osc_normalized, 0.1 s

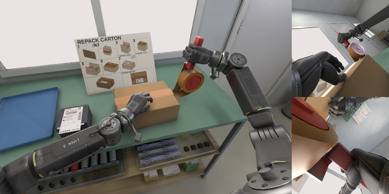R 580 -429 1094, 99 15 5, -15 97 20, 16, tips -14 -4 98, 18 24 67, 5 25 66, -6 23 66, -16 27 67. L 494 -228 942, 40 -68 -61, -31 53 -79, 11, tips 13 -29 103, 18 -52 105, 3 -53 105, -11 -53 102, -23 -55 92. Base. Head -26 41. Camera 125 -39 1345, 68 -32 -66, -43 -90 0

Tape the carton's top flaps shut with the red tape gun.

[0.002, -0.004, 0.021, 0.012, -0.002, 0.002, 0.67, 0.000, 0.000, 0.000, 0.000, 0.000, 0.000, 0.000, 0.000, 0.000, 0.000, 0.000, 0.000, 0.000, 0.000, 0.000, 0.000, 0.000, 0.000, 0.000, 0.000, 0.000, -0.13, 0.000, 0.000, 0.000, 0.000, 0.000, 0.000, 0.000, 0.000, 0.000, 0.000, 0.000, 0.000, 0.000, 0.000, 0.000, 0.000, 0.000, 0.000, 0.000, 0.000]
